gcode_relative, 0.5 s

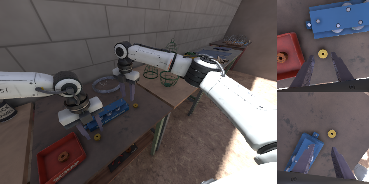R 560 -106 954, 0 0 -100, -75 -66 0, 48. L 424 87 909, 0 0 -100, 35 -93 0, 48. Base. Camera 152 -28 1308, 75 -26 -61, -33 -94 0

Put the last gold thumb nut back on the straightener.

T1 G91 G1 X2.8 Y-41.4 Z-43.7 A0.4 B-0.2 C17.4 S48.0
